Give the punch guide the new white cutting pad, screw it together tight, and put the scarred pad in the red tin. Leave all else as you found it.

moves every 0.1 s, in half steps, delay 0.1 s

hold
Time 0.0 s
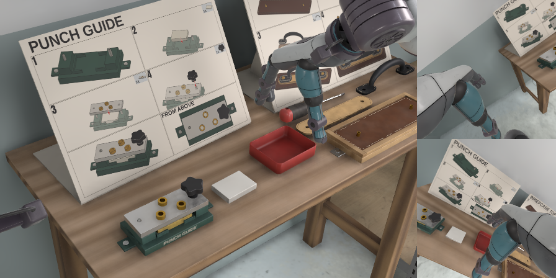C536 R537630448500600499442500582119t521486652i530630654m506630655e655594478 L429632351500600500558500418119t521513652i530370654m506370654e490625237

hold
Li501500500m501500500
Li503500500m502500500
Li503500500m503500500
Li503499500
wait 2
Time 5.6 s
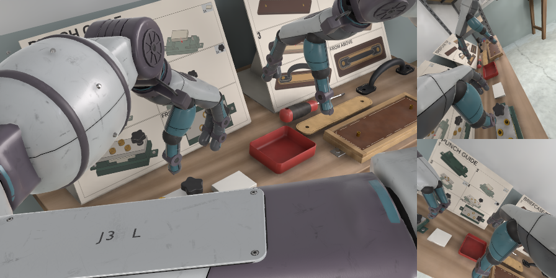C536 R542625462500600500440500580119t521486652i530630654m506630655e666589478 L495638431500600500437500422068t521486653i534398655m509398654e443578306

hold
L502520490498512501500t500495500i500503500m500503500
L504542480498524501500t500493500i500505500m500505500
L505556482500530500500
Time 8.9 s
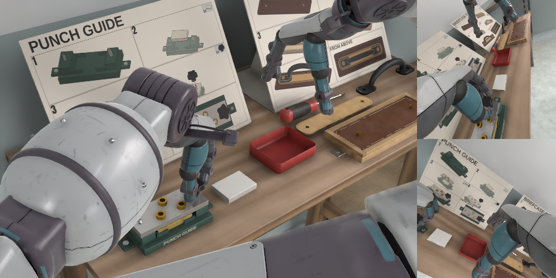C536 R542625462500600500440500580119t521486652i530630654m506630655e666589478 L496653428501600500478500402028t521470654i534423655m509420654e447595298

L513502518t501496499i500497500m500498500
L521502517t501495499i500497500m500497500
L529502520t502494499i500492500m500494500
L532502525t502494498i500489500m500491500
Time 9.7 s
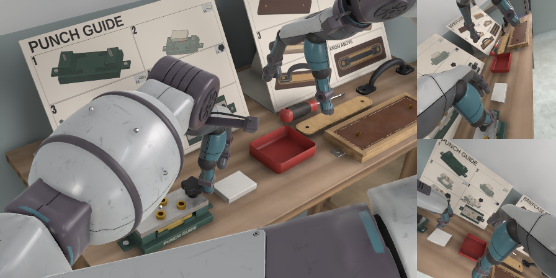C536 R542625462500600500440500580119t521486652i530630654m506630655e666589478 L503653437501600499479500402050t525478653i534408655m509407654e449599308

L466500518t494498500
L460502510t492501500
L458502495t491505501
L461504483t491509501
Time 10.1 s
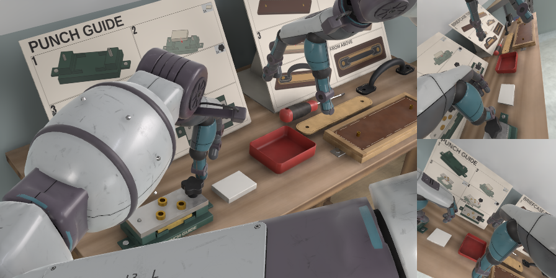C536 R542625462500600500440500580119t521486652i530630654m506630655e666589478 L498652442501600500479500402041t526468651i534407655m509406654e449599311

L474504468t494513502
L489504459t497515502e494484459
L508504461t502514502e495486467
L520502468t505511501
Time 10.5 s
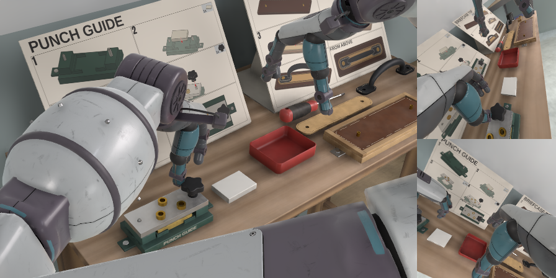C536 R542626462500600500440500580119t521486652i530630654m506630655e666589478 L492652437500600500478500402047t514474652i534407655m509406654e448596304

L533502480t507506501
L535502490t508501501
L536500501t508497501
L535500512t506494500
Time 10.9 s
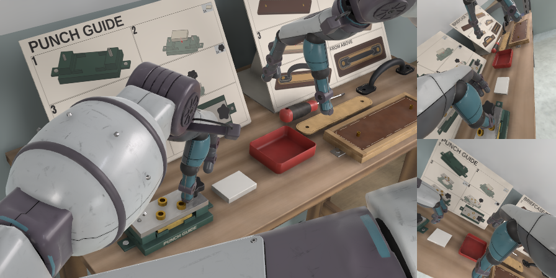C536 R542626462500600500440500580119t521486652i530630654m506630655e666589478 L498653432500600500478500402060t518487653i534407655m509406654e448596301

L525498526t505492500
L514500535t503491500
L495498537t501491499
L482500533t498491499
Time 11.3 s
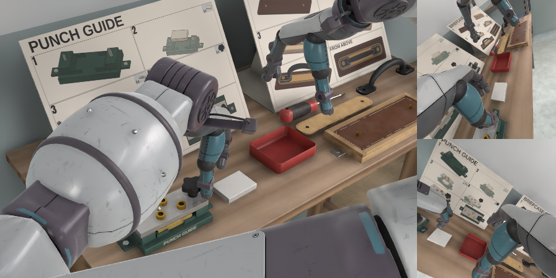C536 R542625462500600500440500580119t521486652i530630654m506630655e666589478 L503653436501600500478500402057t526484654i534407655m509406654e449599307

L469500523t495492499
L462500513t492496499
L458502500t490501500
L460504486t490506500
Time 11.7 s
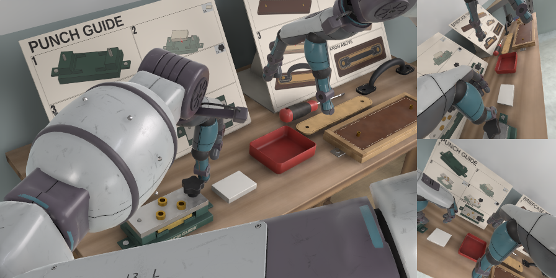C536 R542625462500600500440500580119t521486652i530630654m506630655e666589478 L499652442501600500479500402042t528469652i534407655m509406654e449599311

L469506471t491511501
L482506462t494514502
L501504460t499516502e495486465
L518502463t503513502
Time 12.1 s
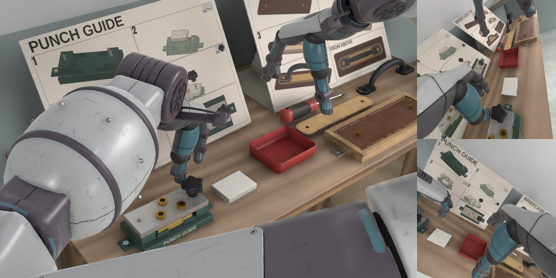C536 R542626462500600500440500580119t521486652i530630654m506630655e666589478 L492652438500600500478500402044t515471652i534407655m509406654e448597305

L530500475t506509501
L535502486t507505501
L537500498t508500500
L536500510t507496500
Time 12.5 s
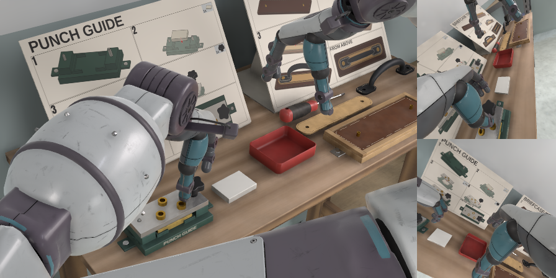C536 R542625462500600500440500580119t521486652i530630654m506630655e666589478 L497653432500600500478500402060t516486653i534407655m509406654e448596301

L530500521t506493500
L520500533t504491500
L501500535t502490500
L485500534t500490499
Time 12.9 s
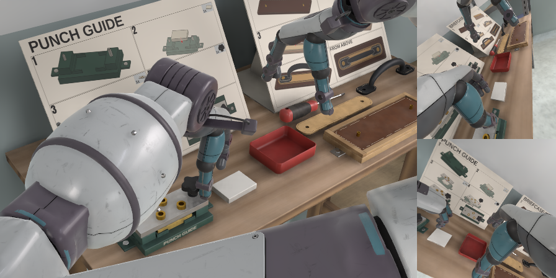C536 R542625462500600500440500580119t521486652i530630654m506630655e666589478 L503653436501600500478500402059t524486654i534407655m509406654e449599307

L473500526t497491499
L464500517t492494499
L458502504t490499500
L458504491t488504500
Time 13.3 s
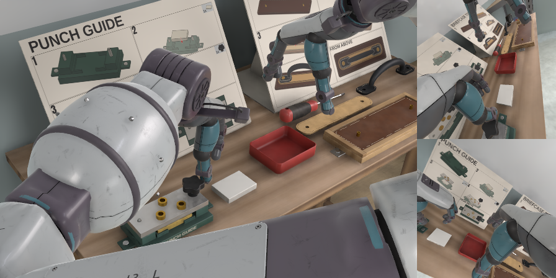C536 R542625462500600500440500580119t521486652i530630654m506630655e666589478 L499652442501600500479500402044t530471652i534407655m509406654e449599311

L466506474t490509501
L478506462t493513501e493482461
L497506460t497516502
L513502463t501515502
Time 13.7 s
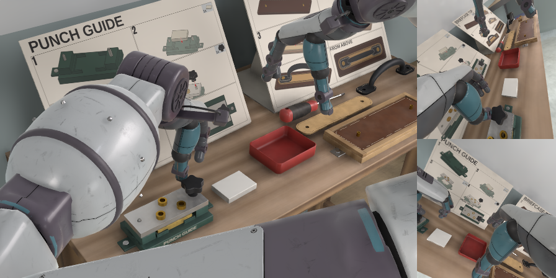C536 R542626462500600500440500580119t521486652i530630654m506630655e666589478 L492652438500600500479500402042t516469652i534407655m509406654e448597306

L527502472t505511501
L534502482t508506501
L537502494t509502501
L537500505t508497501
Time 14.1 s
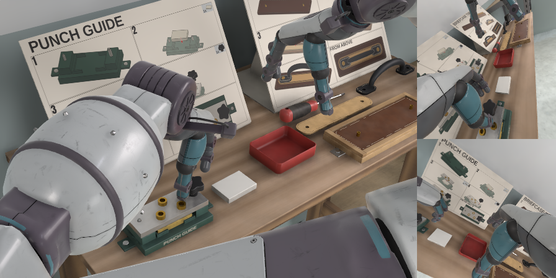C536 R542626462500600500440500580119t521486652i530630654m506630655e666589478 L496653432500600500478500402059t515486653i534407655m509406654e448596301

L533500518t507494500
L523500529t505491500
L505500535t503490500
L490498536t500490499
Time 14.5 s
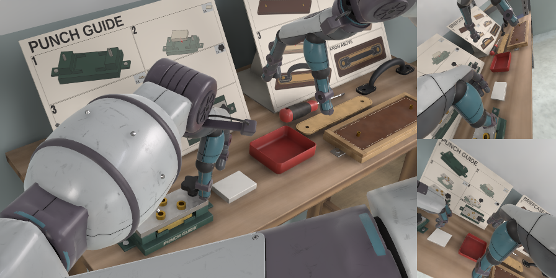C536 R542625462500600500440500580119t521486652i530630654m506630655e666589478 L503653435501600500478500402059t524486654i534407655m509406654e449599306

L476498529t497490499
L466500518t493492499
L459502506t491497500
L458504495t489503500e492484484
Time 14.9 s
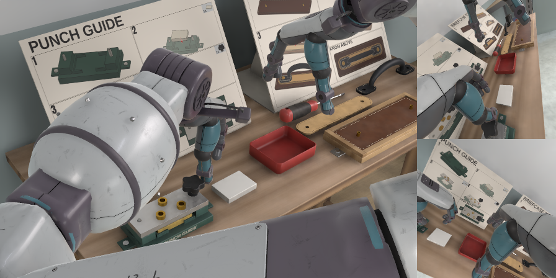C536 R542625462500600500440500580119t521486652i530630654m506630655e666589478 L500652441501600500479500402044t530471653i534407655m509406654e449600311

L464504479t489509501
L473506466500504500500t491513501
L491504462500514500500t495516502
L508502465500526500500t500516501
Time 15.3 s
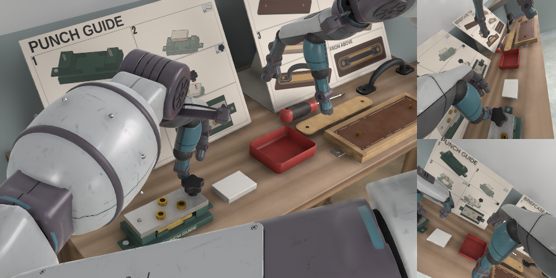C536 R542626462500600500440500580119t521486652i530630654m506630655e666589478 L492652439500600500478500402041t516468652i534407655m509406654e448597307

L501498473500522500500t503512501
L484494479500510500500t506507501
L494494474t506502501
L523498465t504495500
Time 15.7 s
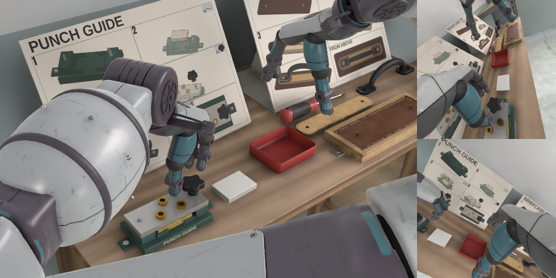C536 R542626462500600500440500580119t521486652i530630654m506630655e666589478 L492652433500600500465500406057t517484653i534407655m509406654e447594301

L531502472t502493500
L516500486
hold
hold
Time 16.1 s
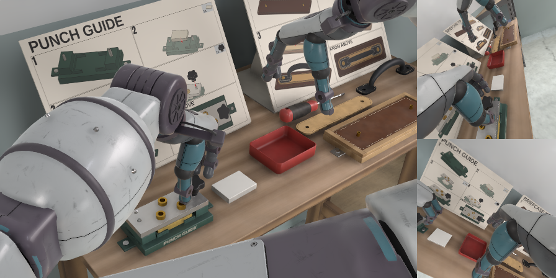C536 R542625462500600500440500580119t521486652i530630654m506630655e666589478 L496651428500600500465500406052t521479654i534407655m509406654e447594297

hold
hold
L500500500500498500500t500497500i500503500m500503500
L498500501500496500500t500495500i500505500m500505500
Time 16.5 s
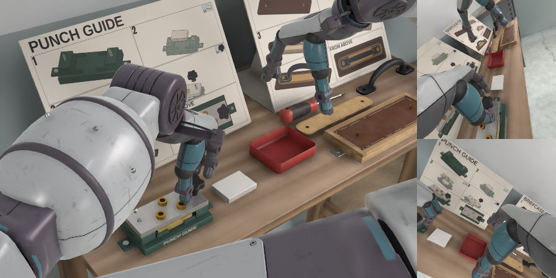C536 R542626462500600500440500580119t521486652i530630654m506630655e666589478 L496651428500600500465500406051t521478654i534407655m509406654e447594298

L498502501500496500500i500505500
Lt500495500i500505500m500505500
Lt500495500i500505500m500505500
Lt500495500i500505500m500505500
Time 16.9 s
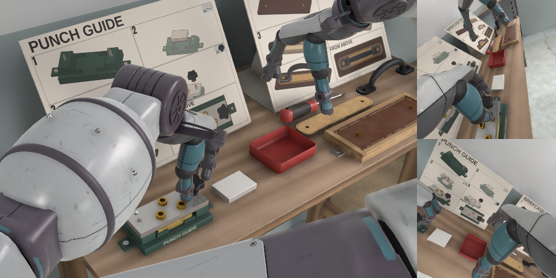C536 R542626462500600500440500580119t521486652i530630654m506630655e666589478 L495651428500600500467500405039t521472654i534413655m509412654e447594297

Lt500495500i500505500m500505500
Lt500495500i500505500m500505500
Lt500500499i500505500m500502500
Li500505500m499500500
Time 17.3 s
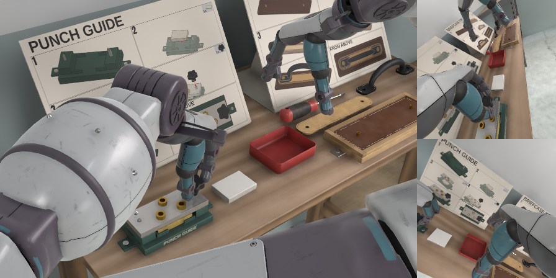C536 R542626462500600500440500580119t521486652i530630654m506630655e666589478 L495651428500600500467500405030t521468654i534419655m509417655e447594297

Lt500494499i500501500m500503499
L502500499500494500500t501486498i499503499m500506498
L502500499500468500500t501483497i499505498m500507498e510526493
L500500500500438500500
L500500500500418500500t502484496i499507498m499508497
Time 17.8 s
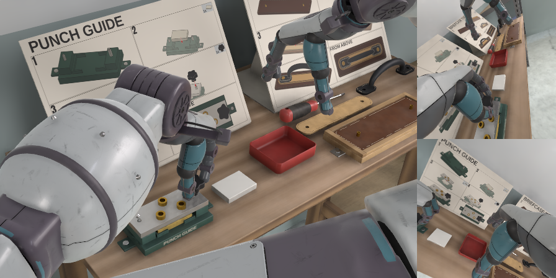C536 R542626462500600500440500580119t521486652i530630654m506630655e666589478 L496651428500600500476500403028t521467653i534420655m509418655e448596297

L500500500501412502500t503483496m499509497
L501500502501410502500t503482495i498509497m499510496
L500500500499408503500
L500496500499430503500
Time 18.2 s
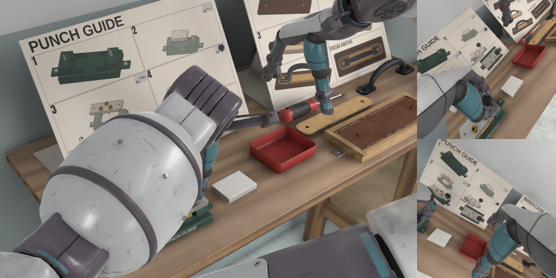C536 R542625462500600500440500580119t521486652i530630654m506630655e666589478 L496652428501600500536499407027t521466653i534420655m509418655e452606300

L502492499499466503500
L502488499
L500482500499498503500t501485496i499507498m500508497
L500484500t500488497i499506498m500507498
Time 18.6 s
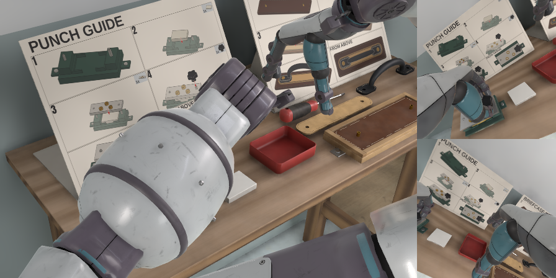C536 R542626462500600500440500580119t521486652i530630654m506630655e666589478 L496650428501600500563499423027t522466653i533420654m508418654e455613307

hold
Li499506499
Lt501487497
hold
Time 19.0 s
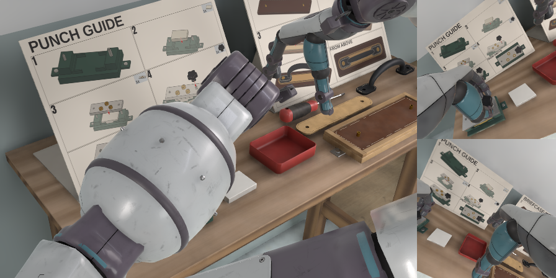C536 R542626462500600500440500580119t521486652i530630654m506630655e666589478 L496648428500600500564500423027t521466653i533420654m508418654e455613308

L495498513
L488498536500496500500e503500534
L483498563500492500500e507504557
L481498582500490500500e512508574
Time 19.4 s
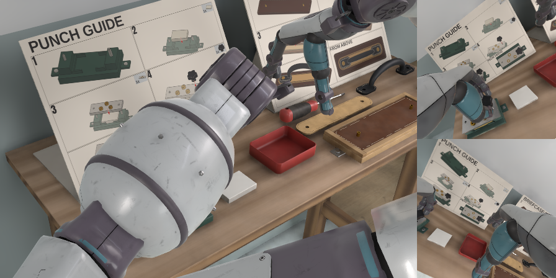C536 R542625462500600500440500580119t521486652i530630654m506630655e666589478 L494648431500600500565500424027t521466653i533420655m508418655e455613311

L479510583500490500500t500487497e518512571
L479534574501490502500t500485497i499507498e524520560
L486554551501490502500t501484496i499508497m500508497e523526535
L495564522501490502500t501482495i499509497m500509496e519528513
